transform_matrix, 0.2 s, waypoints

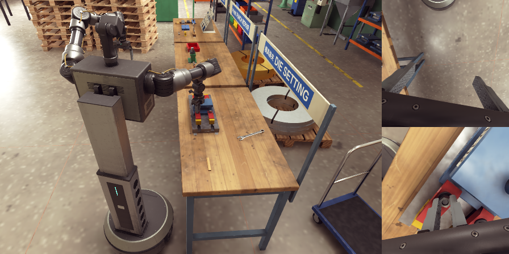R 547 -346 101, 0 0 -100, 94 -35 0, 18. L 590 229 446, 0 0 -100, 0 100 0, 110. Base. Camera -960 -649 1163, 76 18 -62, 24 -97 1
right matrix: 0.353 0.936 -0.002 0.547 0.936 -0.353 -0.001 -0.346 -0.002 -0.002 -1.000 0.101; gripper: 0.018
left matrix: -1.000 0.000 0.000 0.590 0.000 1.000 0.000 0.229 0.000 0.000 -1.000 0.446; gripper: 0.110
base: 0.000 0.000 0.000

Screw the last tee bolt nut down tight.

right matrix: 0.454 0.891 -0.002 0.547 0.891 -0.454 -0.001 -0.346 -0.002 -0.001 -1.000 0.101; gripper: 0.010
left matrix: -1.000 0.000 0.000 0.590 0.000 1.000 0.000 0.230 0.000 0.000 -1.000 0.446
base: 0.000 0.000 0.001
